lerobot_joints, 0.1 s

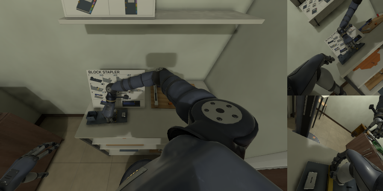R joints 70 30 -97 74 117 -65 -92, 486 -96 846, 0 -1 -100, -55 83 -1, 19, tips 15 30 124, 23 65 125, 7 64 125, -10 41 58, -21 41 53. L joints 108 81 -146 124 -129 -5 -163, 424 225 957, 27 -32 -91, -58 69 -43, 96, tips 15 12 123, 21 -106 124, 4 -106 125, -13 -107 122, -28 -104 102. Torso joints 759. Base. Head -41 49. Camera 109 -51 1467, 49 -42 -76, -65 -76 0
{"right_j1.pos": 70.2, "right_j2.pos": 29.9, "right_j3.pos": -97.4, "right_j4.pos": 74.0, "right_j5.pos": 117.0, "right_j6.pos": -65.2, "right_j7.pos": -91.7, "right_grip.pos": 20, "right_thumb_x.pos": 15.0, "right_thumb_y.pos": 29.8, "right_thumb_z.pos": 124.1, "right_index_x.pos": 23.5, "right_index_y.pos": 65.1, "right_index_z.pos": 125.1, "right_middle_x.pos": 6.6, "right_middle_y.pos": 63.6, "right_middle_z.pos": 125.0, "right_ring_x.pos": -10.1, "right_ring_y.pos": 40.7, "right_ring_z.pos": 58.0, "right_little_x.pos": -21.5, "right_little_y.pos": 40.5, "right_little_z.pos": 52.5, "left_j1.pos": 107.7, "left_j2.pos": 80.7, "left_j3.pos": -145.9, "left_j4.pos": 124.0, "left_j5.pos": -128.9, "left_j6.pos": -5.2, "left_j7.pos": -163.5, "left_grip.pos": 100, "left_thumb_x.pos": 15.1, "left_thumb_y.pos": 12.0, "left_thumb_z.pos": 123.1, "left_index_x.pos": 21.1, "left_index_y.pos": -105.7, "left_index_z.pos": 124.2, "left_middle_x.pos": 4.0, "left_middle_y.pos": -106.2, "left_middle_z.pos": 125.3, "left_ring_x.pos": -12.5, "left_ring_y.pos": -106.9, "left_ring_z.pos": 121.5, "left_little_x.pos": -28.1, "left_little_y.pos": -104.4, "left_little_z.pos": 102.2, "t1.pos": 759.0, "forward.pos": 0.0, "left.pos": 0.0, "turn_left.pos": 0.0, "pan.pos": -40.5, "tilt.pos": 49.4}

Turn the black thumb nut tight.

{"right_j1.pos": 70.5, "right_j2.pos": 37.6, "right_j3.pos": -100.2, "right_j4.pos": 85.7, "right_j5.pos": 112.1, "right_j6.pos": -45.8, "right_j7.pos": -66.7, "right_grip.pos": 5, "right_thumb_x.pos": 15.0, "right_thumb_y.pos": 32.8, "right_thumb_z.pos": 124.1, "right_index_x.pos": 23.5, "right_index_y.pos": 65.1, "right_index_z.pos": 124.1, "right_middle_x.pos": 6.6, "right_middle_y.pos": 62.7, "right_middle_z.pos": 124.9, "right_ring_x.pos": -10.0, "right_ring_y.pos": 42.4, "right_ring_z.pos": 58.2, "right_little_x.pos": -21.5, "right_little_y.pos": 40.5, "right_little_z.pos": 53.5, "left_j1.pos": 108.3, "left_j2.pos": 80.7, "left_j3.pos": -146.6, "left_j4.pos": 123.9, "left_j5.pos": -129.2, "left_j6.pos": -5.4, "left_j7.pos": -163.1, "left_grip.pos": 100, "left_thumb_x.pos": 15.0, "left_thumb_y.pos": 12.0, "left_thumb_z.pos": 123.1, "left_index_x.pos": 21.1, "left_index_y.pos": -105.7, "left_index_z.pos": 124.2, "left_middle_x.pos": 4.0, "left_middle_y.pos": -106.2, "left_middle_z.pos": 125.3, "left_ring_x.pos": -12.6, "left_ring_y.pos": -106.9, "left_ring_z.pos": 121.5, "left_little_x.pos": -28.2, "left_little_y.pos": -104.4, "left_little_z.pos": 102.2, "t1.pos": 758.8, "forward.pos": 0.0, "left.pos": 0.0, "turn_left.pos": 0.0, "pan.pos": -40.5, "tilt.pos": 49.4}
